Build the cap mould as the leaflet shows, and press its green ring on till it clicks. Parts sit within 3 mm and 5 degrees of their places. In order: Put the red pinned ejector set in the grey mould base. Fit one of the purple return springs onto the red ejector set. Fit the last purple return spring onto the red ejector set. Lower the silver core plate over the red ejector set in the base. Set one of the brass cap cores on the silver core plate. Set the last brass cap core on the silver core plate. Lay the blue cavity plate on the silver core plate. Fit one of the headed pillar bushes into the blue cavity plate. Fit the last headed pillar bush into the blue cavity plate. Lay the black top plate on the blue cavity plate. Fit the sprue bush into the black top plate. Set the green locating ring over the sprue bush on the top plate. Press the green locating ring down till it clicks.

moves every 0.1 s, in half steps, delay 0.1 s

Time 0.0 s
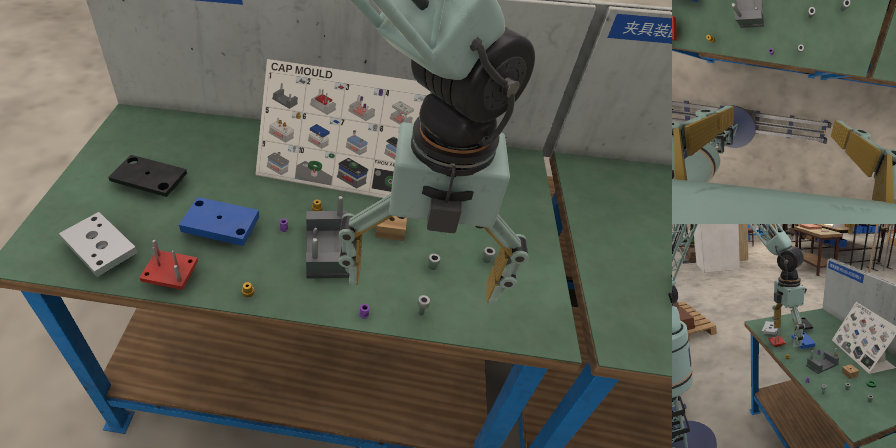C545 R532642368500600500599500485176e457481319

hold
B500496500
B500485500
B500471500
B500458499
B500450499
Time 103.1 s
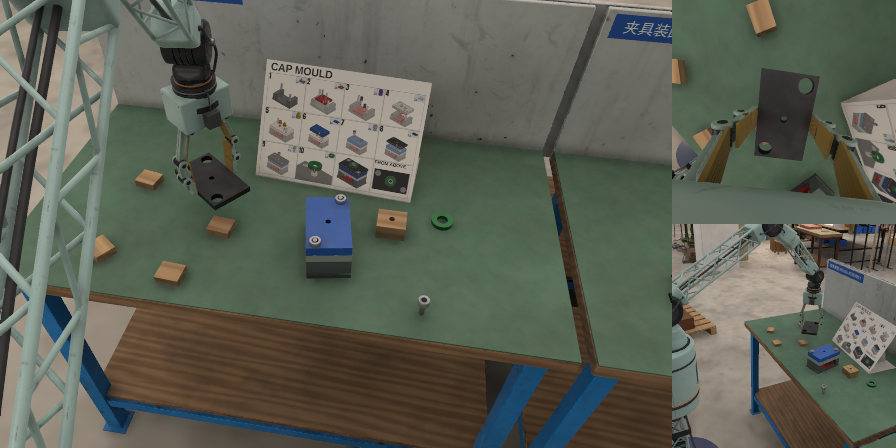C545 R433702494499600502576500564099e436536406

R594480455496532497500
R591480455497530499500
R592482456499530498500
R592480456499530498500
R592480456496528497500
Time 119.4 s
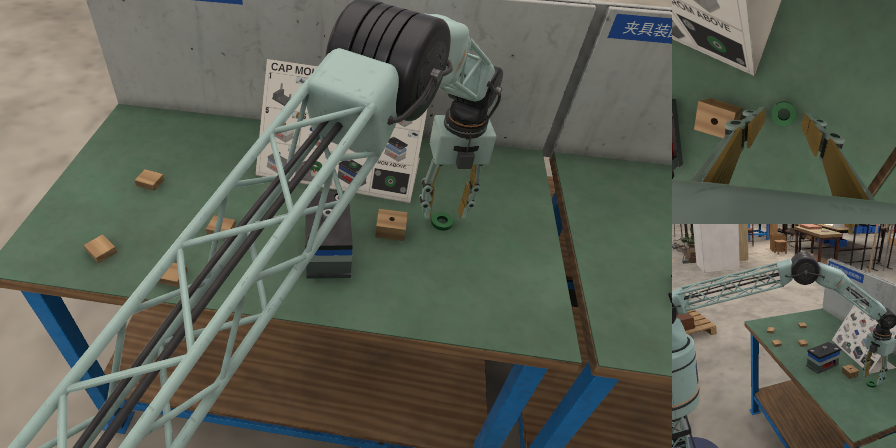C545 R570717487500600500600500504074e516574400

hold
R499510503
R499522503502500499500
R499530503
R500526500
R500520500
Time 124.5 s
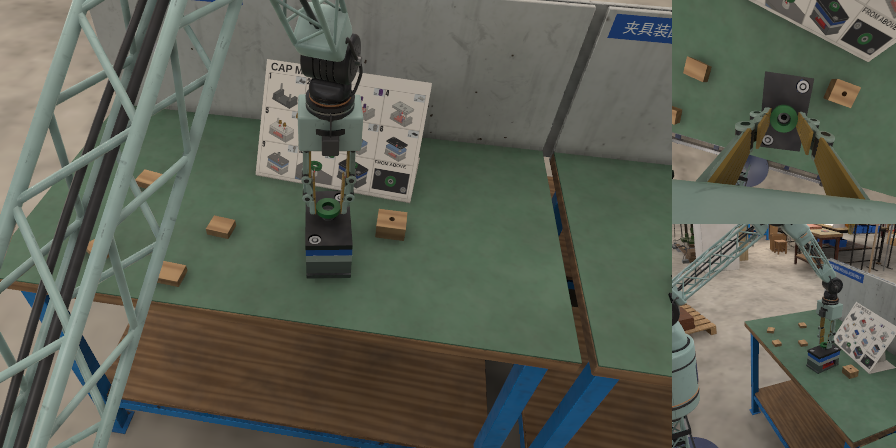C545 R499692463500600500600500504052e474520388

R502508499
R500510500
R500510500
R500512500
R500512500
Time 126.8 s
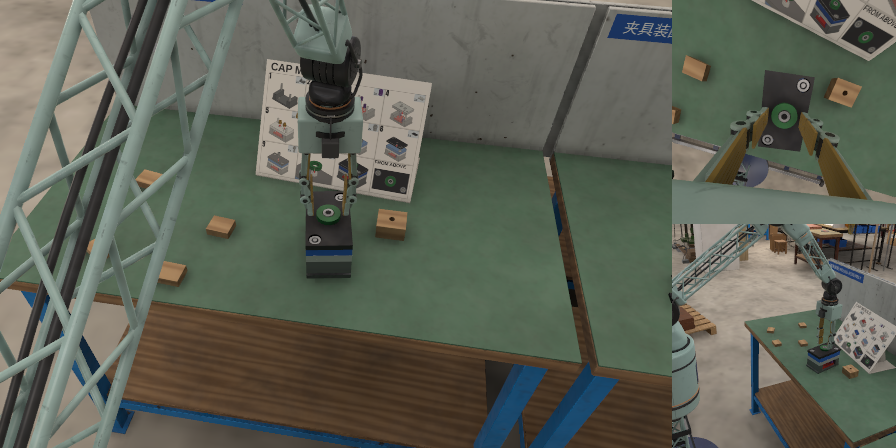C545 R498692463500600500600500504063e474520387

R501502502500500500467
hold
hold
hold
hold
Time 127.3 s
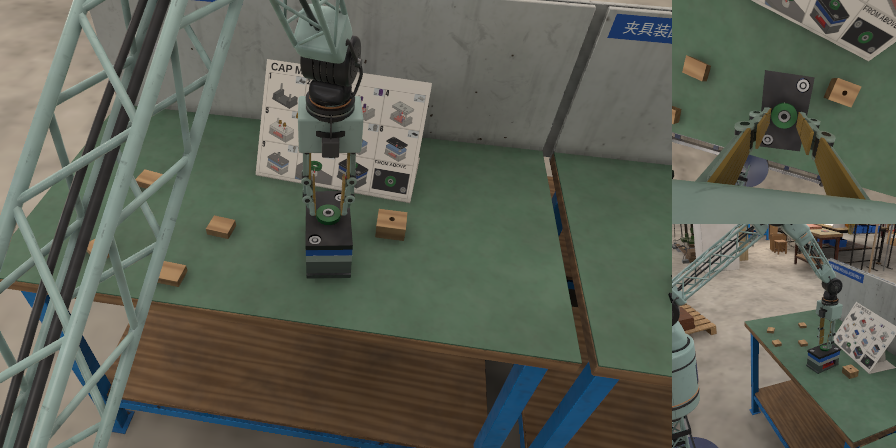C545 R499692463500600500600500504040e474520387

hold
hold
R500506500
R500512500
R500516500
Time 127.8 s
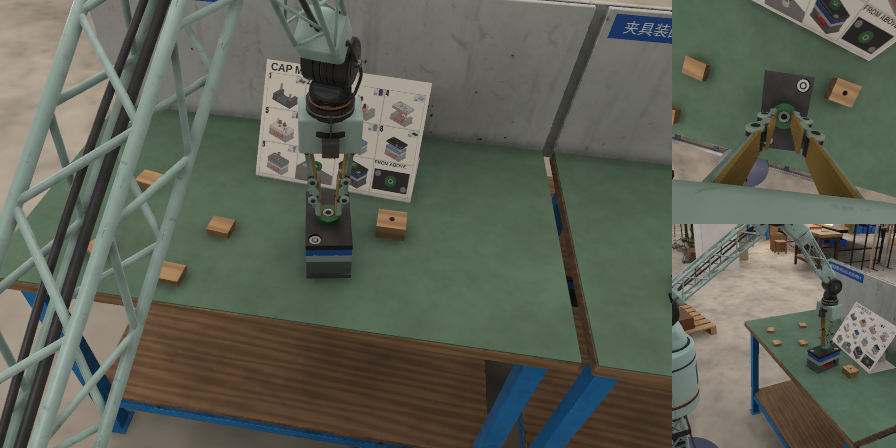C545 R499693463500600500600500504030e474521388

R500514500
R500514500
R500520500
R500526500
R500530500
R500532500
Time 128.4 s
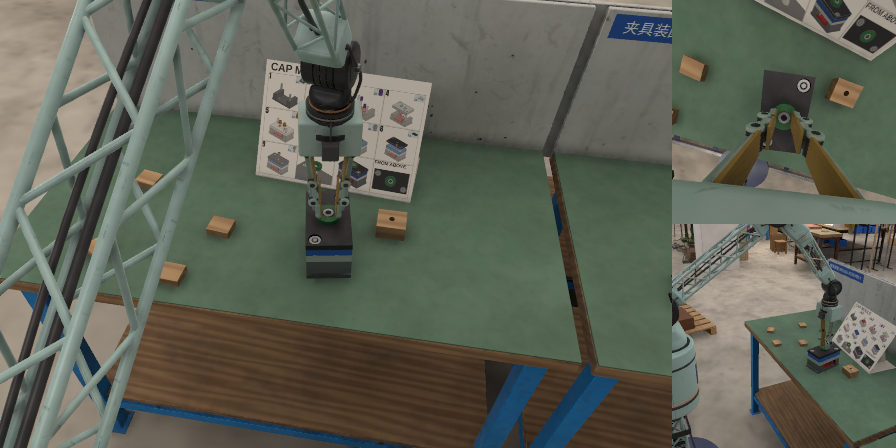C545 R498694463500600500600500504030e474522389

R500534500
hold
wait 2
R500522500
R500506500
R500478500
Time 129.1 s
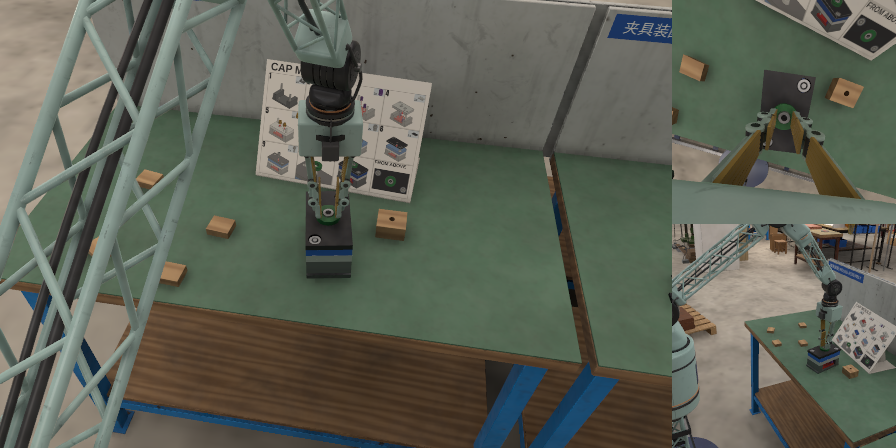C545 R498694463500600500600500504030e474522389

R499446498500500500540
R496420493500500500540
R495414485500500500540
R490420471500500500540
R487430455498500501540
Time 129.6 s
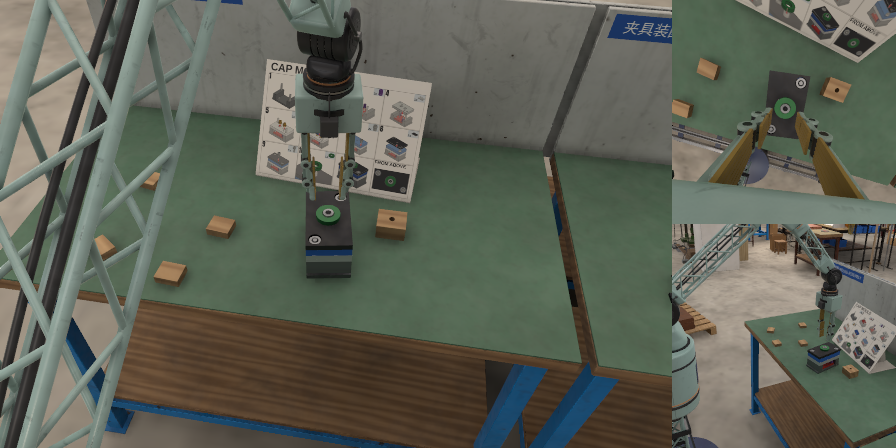C545 R497675459500600501600500504063e470509378

R485448452498500501540
R484462454498500501540
R487474460496500502540
R488482468496500502540
R495492480496500502540
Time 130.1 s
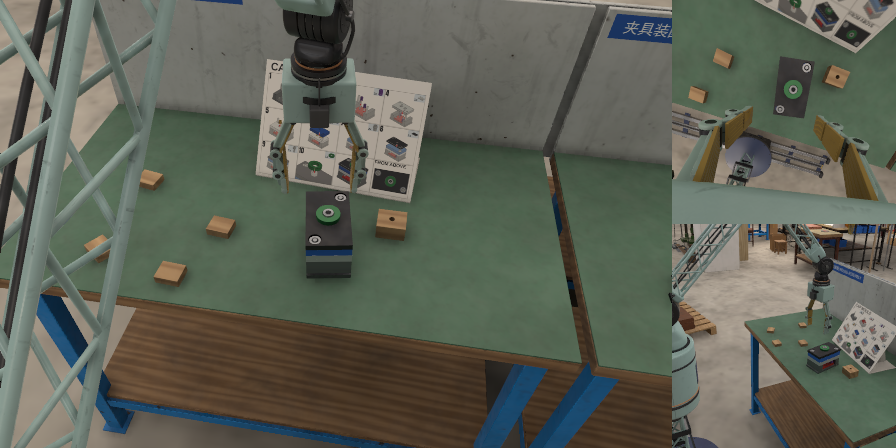C545 R493665448500600501600500504134e467498366

R496494488497500499540
R500500496497500499527
R499502498
R500502500
hold
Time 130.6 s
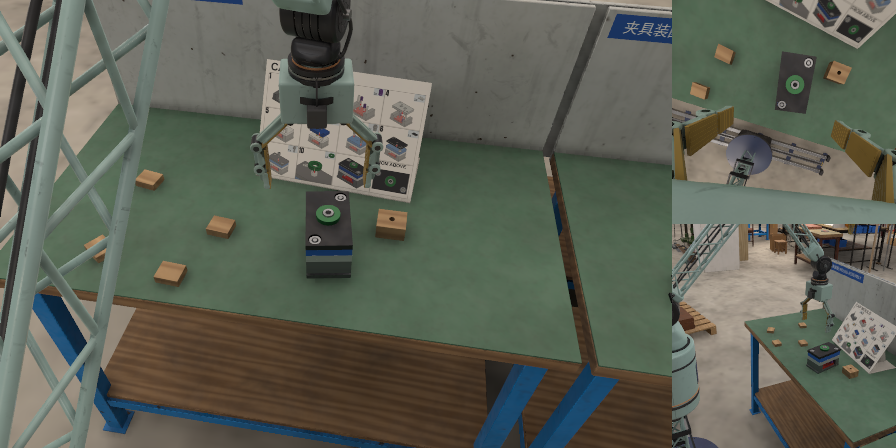C545 R493664446500600500600500504176e466497366

hold
hold
hold
hold
hold
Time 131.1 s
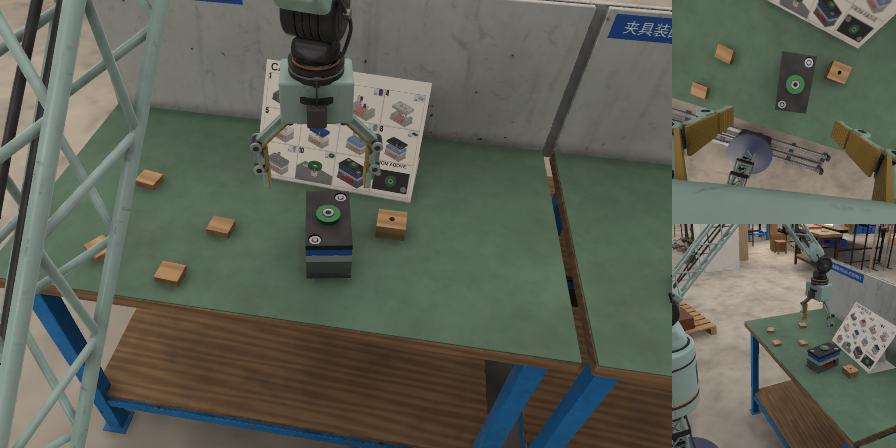C545 R493664446500600500600500504176e466497366

hold
hold
hold
hold
hold
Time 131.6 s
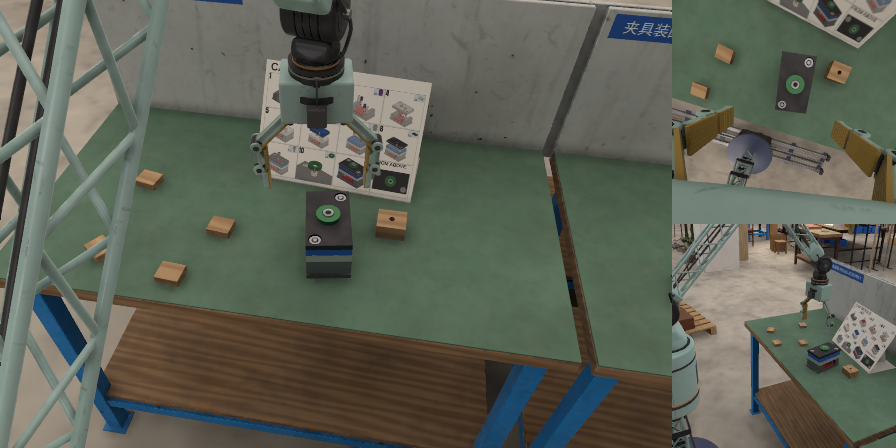C545 R493664446500600500600500504176e466497366

done
